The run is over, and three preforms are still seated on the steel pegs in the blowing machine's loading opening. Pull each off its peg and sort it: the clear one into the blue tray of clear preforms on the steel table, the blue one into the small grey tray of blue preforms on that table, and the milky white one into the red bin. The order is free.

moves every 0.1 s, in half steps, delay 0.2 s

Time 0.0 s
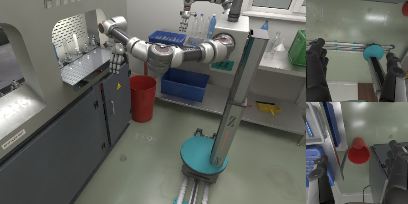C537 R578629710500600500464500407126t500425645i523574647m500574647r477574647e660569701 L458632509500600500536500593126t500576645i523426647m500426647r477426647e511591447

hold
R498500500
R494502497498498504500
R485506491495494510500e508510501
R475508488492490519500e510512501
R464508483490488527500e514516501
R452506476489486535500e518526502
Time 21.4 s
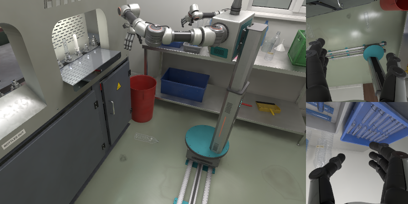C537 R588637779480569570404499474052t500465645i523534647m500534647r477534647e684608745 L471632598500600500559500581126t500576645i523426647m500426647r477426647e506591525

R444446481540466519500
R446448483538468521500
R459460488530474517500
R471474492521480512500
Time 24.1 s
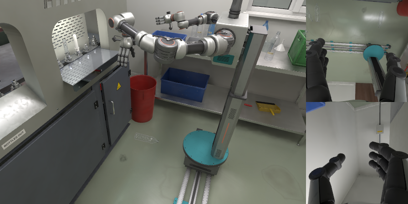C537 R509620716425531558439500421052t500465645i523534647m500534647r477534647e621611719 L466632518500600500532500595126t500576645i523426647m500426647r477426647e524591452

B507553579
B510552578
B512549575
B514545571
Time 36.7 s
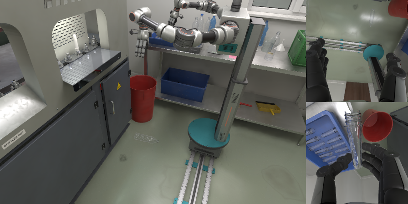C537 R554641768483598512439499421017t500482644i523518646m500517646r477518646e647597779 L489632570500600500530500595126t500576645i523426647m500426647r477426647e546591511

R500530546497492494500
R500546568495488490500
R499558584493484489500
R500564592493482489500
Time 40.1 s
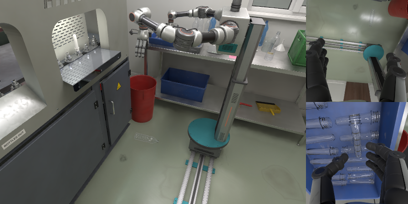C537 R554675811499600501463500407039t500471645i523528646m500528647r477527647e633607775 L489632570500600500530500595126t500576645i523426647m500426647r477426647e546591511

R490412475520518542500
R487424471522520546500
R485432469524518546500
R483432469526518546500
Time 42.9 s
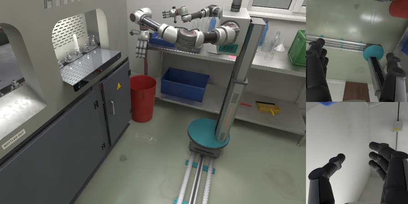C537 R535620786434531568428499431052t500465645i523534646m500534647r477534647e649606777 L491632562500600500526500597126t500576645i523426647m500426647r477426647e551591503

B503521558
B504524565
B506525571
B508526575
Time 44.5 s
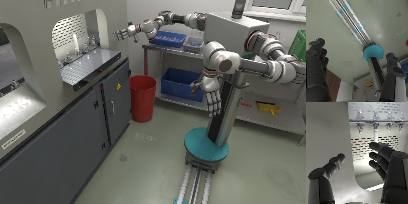C537 R437620608405531502498500400052t500465645i523534646m500534647r477534647e523606684 L566632419500600500450500586126t500576645i523426647m500426647r477426647e649591421

B502501508
hold
hold
hold
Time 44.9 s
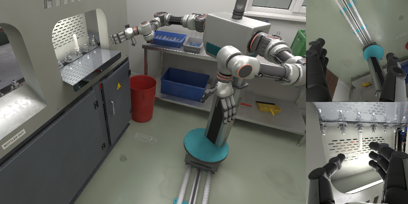C537 R436620596405531497503500400052t500465645i523534646m500534647r477534647e519606678 L573632413500600500446500584126t500576645i523426647m500426647r477426647e654591420

hold
hold
R478502496500500504500
R453504494501500510500
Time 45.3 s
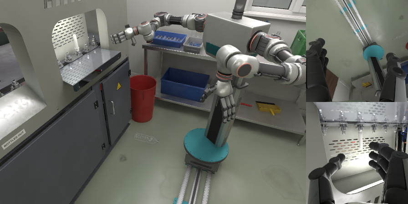C537 R436620597405531497503499400052t500465645i523534646m500534647r477534647e520606678 L572632414500600500446500584126t500576645i523426647m500426647r477426647e653591420

R429506492501500514500
R411508490499498516500
R404508486500498520500
R404508486500498520500
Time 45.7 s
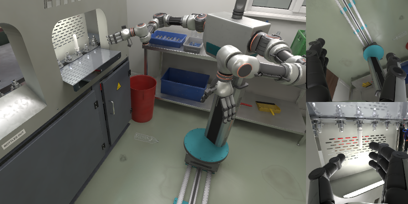C537 R424621595403524497503500400052t500465645i523534646m500534647r477534647e516609672 L572632414500600500446500584126t500576645i523426647m500426647r477426647e653591420

R404508486500498520500e475518448
R404508486500498520500t500503500i500497500m500497500r500497500
R409506488499498516500t500505500i500495500m500495500r500495500
R415508491499498512500
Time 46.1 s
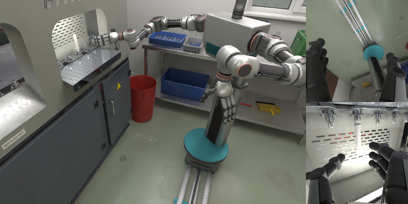C537 R403622592400509496504500400052t500465645i523534646m500534647r477534647e510614660 L572632414500600500446500584126t500576645i523426647m500426647r477426647e653591420

R425506493499500510500t500505500i500495500m500495500r500495500
R433504494t500502500i500499500m500499500r500499500
R435504496t500508498i500496499m500496499r500496499
R438504497t500501500i500499500m500499500r500499500
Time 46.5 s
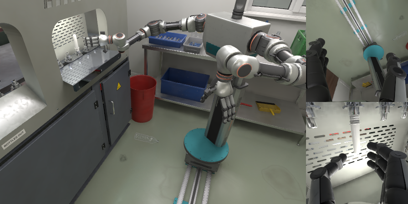C537 R385623590400501496504500400042t500469645i523529646m500529647r477529647e506618646 L572632414500600500446500584126t500576645i523426647m500426647r477426647e653591420

R444502499500498500500t500507498i500496499m500496499r500496499
R456502498t500499501i500500501m500500501r500500501
R476502500500500500500
Rt500497501r500501500
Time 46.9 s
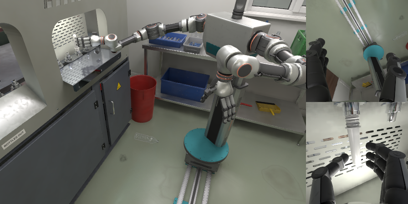C537 R372624590400500495505500400035t500474644i523526646m500527646r477526646e503619631 L572632414500600500446500584126t500576645i523426647m500426647r477426647e653591420

R500498502
Rt500502501i500497500m500496500r500496500
Rt500508500i500491499m500491499r500491500
Rt500512500i500487499m500487499r500488500
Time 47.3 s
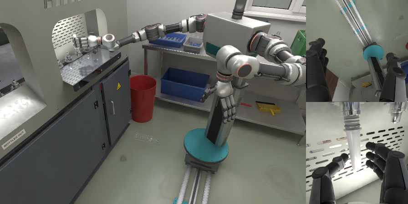C537 R370624590400500495505500400038t500472645i523527647m500527647r477527646e503619629 L572632414500600500446500584126t500576645i523426647m500426647r477426647e653591420

Rt500502500i500499500m500498500r500499500
Rt500507498i500497499m500496499r500497499
Rt500500499i500497500m500497500r500496500
Rt500501500m500495500r500495500
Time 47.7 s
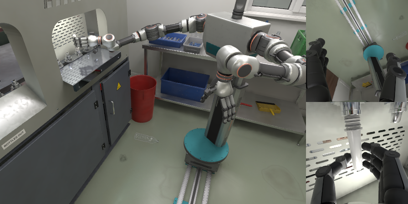C537 R370624590400500495505500400022t500479645i523519646m500519647r477519647e503619629 L572632414500600500446500584126t500576645i523426647m500426647r477426647e653591420

Rt500499500m500501500r500501500
Rt500504499i500500499m500499499r500499499
Rt500512496i500498498m500496498r500496498
Rt500517493i500494497m500492497r500492497
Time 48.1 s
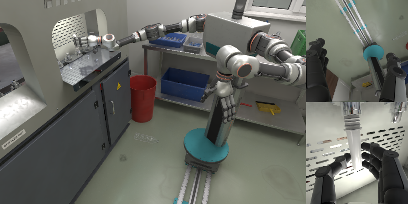C537 R370624590400500495505500400021t500478645i523517647m500517647r477518647e503619629 L572632414500600500446500584126t500576645i523426647m500426647r477426647e653591420

Rt500516494i500493498
Rm500491497r500491497
hold
Ri500493498
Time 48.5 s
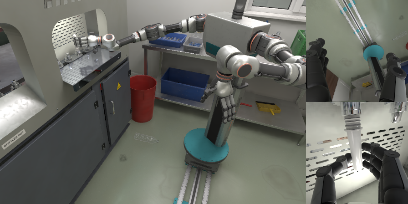C537 R370624590400500495505500400018t500481644i523517646m500517646r477517646e503619629 L572632414500600500446500584126t500576645i523426647m500426647r477426647e653591420

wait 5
R500498500
hold
hold
hold
R502486500
R502470500
R500464502e495478510
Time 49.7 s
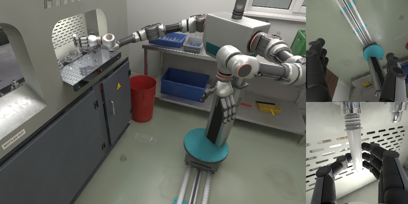C537 R370623590400500495505500400018t500481644i523517646m500517646r477517646e503618630 L572632414500600500446500584126t500576645i523426647m500426647r477426647e653591420

R500462500
R500464500
R502464500
R508466501500500498500
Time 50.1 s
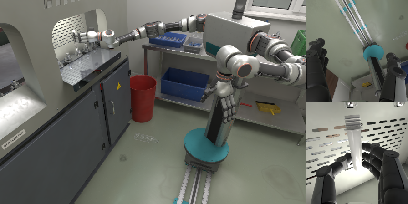C537 R370615590400500495505500400018t500481644i523517646m500517646r477517646e502614632 L572632414500600500446500584126t500576645i523426647m500426647r477426647e653591420

R520470500499500494500
R551482504499502488500
R581496505500504480500
R599502505502504474500
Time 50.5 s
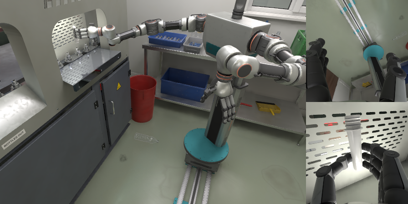C537 R376609590400505496504500400018t500481644i523517646m500517646r477517646e503610640 L572632414500600500446500584126t500576645i523426647m500426647r477426647e653591420

R607504505501502470500e521468578
R609506504501502470500e520466567
R607508507501504470500
R606510513499508470500
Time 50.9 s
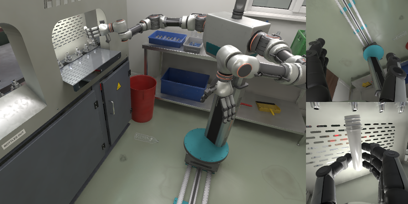C537 R398610591403525498502500400018t500481644i523517646m500517646r477517646e508604658 L572632414500600500446500584126t500576645i523426647m500426647r477426647e653591420

R604514519499510470500
R601518527500512472500
R596522536500514472500
R590528544498516474500
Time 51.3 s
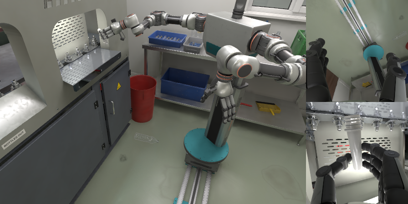C537 R422614595411545503496500400018t500481644i523517646m500517646r477517646e512601668 L572632414500600500446500584126t500576645i523426647m500426647r477426647e653591420

R587530551496520474500e526486542
R581536557496522476500
R576538562496522478500
R570542566496520478500
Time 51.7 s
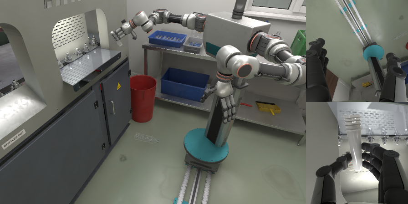C537 R441621606421561513484500401018t500481644i523517646m500517646r477517646e518599677 L572632414500600500446500584126t500576645i523426647m500426647r477426647e653591420

R564548571496520480500
R557554573494520482500
R551558574495518484500
R545562576495514488500
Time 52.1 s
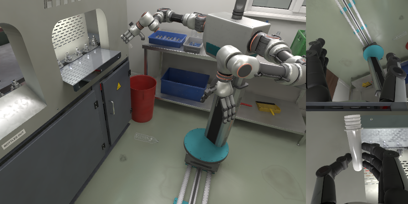C537 R456632622433571521470500405018t500481644i523517646m500517646r477517646e527599688 L572632414500600500446500584126t500576645i523426647m500426647r477426647e653591420

R539564577497512490500
R533566577497512490500
R531568578495512490500
R529570578495510492500
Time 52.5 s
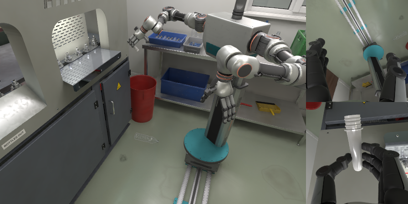C537 R465646638441577525461500408018t500481644i523517646m500517646r477517646e540598699 L572632414500600500446500584126t500576645i523426647m500426647r477426647e653591420

R527570578497510492500
R527568578497510492500
R529568578495510492500e548488524
R529568578495510492500
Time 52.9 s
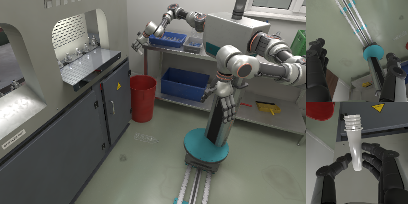C537 R471662656448581527454500411018t500481644i523517646m500517646r477517646e552594706 L572632414500600500446500584126t500576645i523426647m500426647r477426647e653591420

R529568578495510492500
R529570578497510492500
R529568578495510492500
R529568578495510494500
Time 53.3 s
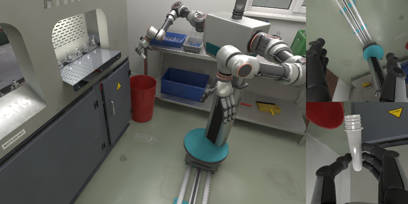C537 R478677673455584528447500415018t500481644i523517646m500517646r477517646e560591709 L572632414500600500446500584126t500576645i523426647m500426647r477426647e653591420

R527568580495510494500e519498506
R523568580495508492500e510504503
R517566583495508492500e504504502
R512564585495510494500
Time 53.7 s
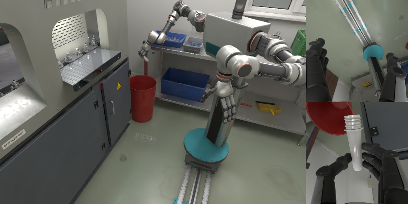C537 R483692690461588528441500419018t500481644i523517646m500517646r477517646e564590711 L573632414500600500446500584126t500576645i523426647m500426647r477426647e653591420

R506562588496510496500
R500560588495508494500
R494556591495508494500
R488554591498510496500
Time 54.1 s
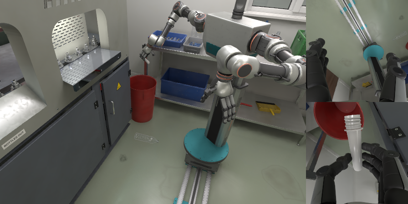C537 R485706709467590528436500423018t500481644i523517646m500517646r477517646e561592710 L572632414500600500446500584126t500576645i523426647m500426647r477426647e653591420

R482552592498510496500
R476548592498508496500
R474544591498506496500
R476536574498506496500
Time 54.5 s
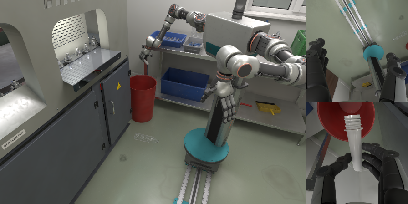C537 R481718730471592527431500428018t500481644i523517646m500517646r477517646e550597705 L572632414500600500446500584126t500576645i523426647m500426647r477426647e653591420

R481528560498506498500
R485524554500506498500
R484524552e459554463
R484524548500504496500e464566459
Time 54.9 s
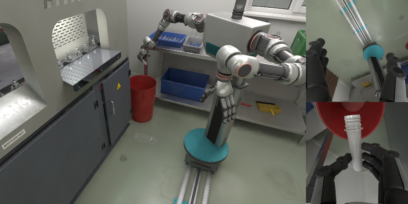C537 R477725745474593527428499431018t500481644i523517646m500517646r477517646e540606698 L572632414500600500446500584126t500576645i523426647m500426647r477426647e653591420

R491524533e475564464
R497516512498502498500
hold
hold
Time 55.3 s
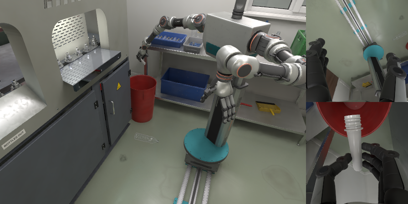C537 R474729752475593526427500432018t500481644i523517646m500517646r477517646e534617691 L572632414500600500446500584126t500576645i523426647m500426647r477426647e653591420

hold
hold
R498502498
hold
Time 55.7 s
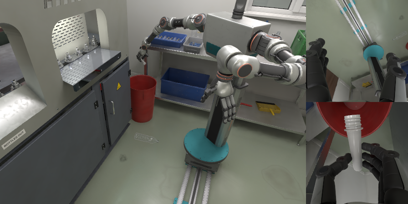C537 R475729752475593526426500432018t500481644i523517646m500517646r477517646e534618691 L573632414500600500446500584126t500576645i523426647m500426647r477426647e653591420

hold
hold
R500502500i500492497r500493498 L500502500
R500508500e500506500 L500506500e500506500
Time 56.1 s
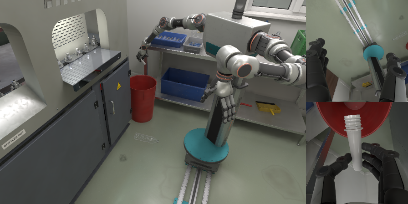C537 R475729752476593526426500432018t500481644i523517646m500517646r477517646e534618691 L572632414500600500446500584126t500576645i523426647m500426647r477426647e653591420

R500514500e500510500 L500512500e500514498
R500518500e500516500 L500518500e500520500
R500524500e500524500 L500524500e500526500
R500532500e500532500 L500532500e500534500
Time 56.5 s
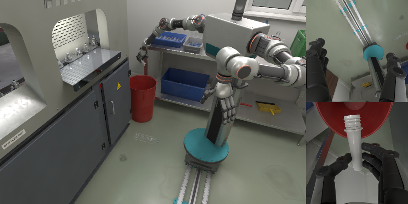C537 R475732752475593526426500432018t500481644i523517646m500517646r477517646e534620691 L572635414500600500446500584126t500576645i523426647m500426647r477426647e653594420

R500538500e500538500 L500538500e500540500
R500544500e500544498 L500544500e500542500
R500550500e500552496 L500550500e500544500
R500552500e499556494 L500552500e500546500
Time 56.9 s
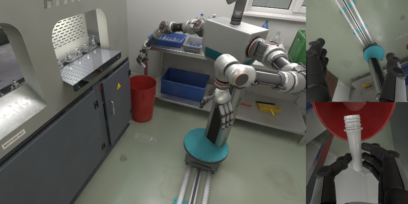C537 R475740752476593526426500432018t500481644i523517646m500517646r477517646e534629691 L572643414500600500446500584126t500576645i523426647m500426647r477426647e653602420

R500544502e500548498 L500546500e500542500
R500542500e500542498 L500542500e500540500
R500540500e500542500 L500540500e500542500
R498538500e500538500 L500538500e500540500
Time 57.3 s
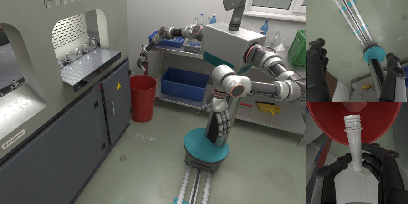C537 R475751752476593526426500432018t500481644i523517646m500517646r477517646e534640690 L572653414500600500446500584126t500576645i523426647m500426647r477426647e654611420

R500538500e500538502 L500540500e500540500
R500538500e500536502 L500538500e500538500
R500540502e500538500 L500540500e500540500
R500542500e500542500 L500542500e500544500
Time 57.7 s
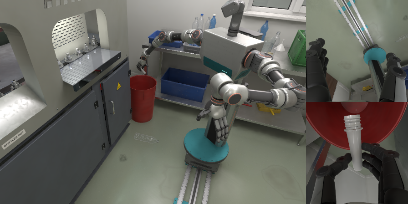C537 R475760752476593526426500432018t500481644i523517646m500517646r477517646e534649690 L572662414500600500446500584126t500576645i523426647m500426647r477426647e654620420

R500540500e500540500 L500542500e500542500
R500542500e500544498 L500542500e500540500
R500542500e500544498 L500542500e500540500
R500540500e500540500 L500540500e500540500
